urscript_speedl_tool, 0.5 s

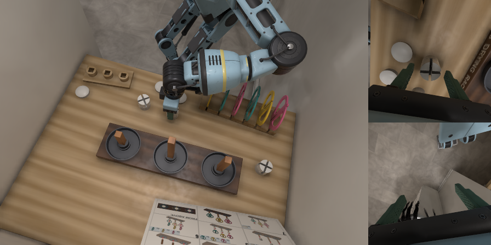R -290 435 1153, 0 100 0, 41 0 -91, 110. L 11 778 380, 0 100 0, -19 0 -98, 68. Base. Camera 834, 6 92 38, 100 -7 0

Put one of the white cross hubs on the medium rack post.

speedl(in_tool([0.000, 0.000, 0.000, 0.00, 0.00, 0.00]), a=5) # right
rq_move(0) # right
speedl(in_tool([0.000, 0.000, 0.056, 0.00, 0.00, 0.00]), a=5) # left
rq_move(97) # left
set_base([0.000, 0.000, 0.000])
